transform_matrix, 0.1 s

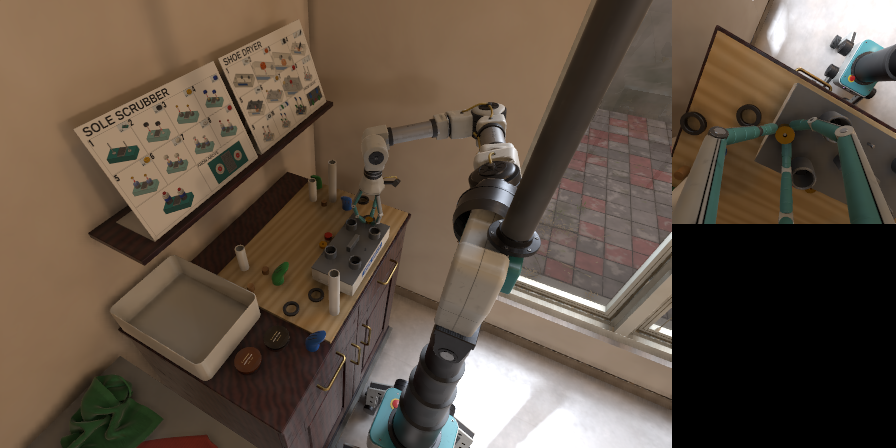R 388 -379 89, 0 -1 -100, 5 100 -1, 22, tips 0 -17 198, 18 6 199, -12 12 198. Base. Camera 44 551 1019, 33 -64 -69, -89 -46 0
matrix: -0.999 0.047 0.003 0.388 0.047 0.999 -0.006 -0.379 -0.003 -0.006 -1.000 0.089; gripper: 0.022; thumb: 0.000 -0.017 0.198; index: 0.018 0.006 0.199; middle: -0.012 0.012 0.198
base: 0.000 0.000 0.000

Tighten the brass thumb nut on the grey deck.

matrix: -0.993 0.117 0.002 0.387 0.117 0.993 -0.005 -0.378 -0.003 -0.005 -1.000 0.089; gripper: 0.007; thumb: 0.000 0.005 0.190; index: -0.016 -0.003 0.185; middle: 0.012 -0.013 0.185
